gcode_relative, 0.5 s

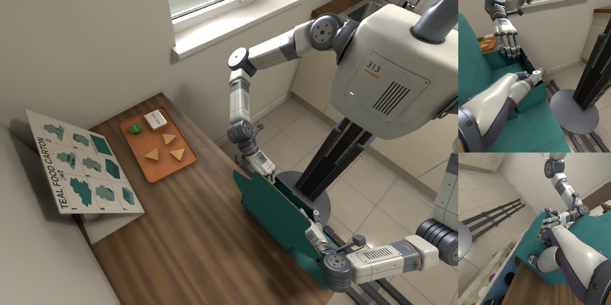R 384 -109 925, 11 24 -96, -14 96 23, 3, tips 17 40 122, 22 58 125, 4 58 124, -12 61 120, -28 57 110. L 386 124 906, -50 -2 -87, 9 99 -7, 8, tips 69 -88 87, 29 -108 120, 6 -115 127, -18 -108 122, -41 -92 105. Base. Camera 777 64 1724, -39 -37 -84, -74 68 4

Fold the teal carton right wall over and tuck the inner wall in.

T1 G91 G1 X0.3 Y0.2 Z1.7 A1.7 B0.1 C0.0 S0.0
T1 M100 (thumb) 0.9 5.3 -4.1
T1 M100 (index) -0.6 -3.1 -2.2
T1 M100 (middle) -0.2 -1.9 -0.8
T1 M100 (ring) 0.0 -2.9 -0.5
T1 M100 (little) 0.9 -1.5 -0.9
T2 M100 (thumb) 2.1 1.4 -0.3
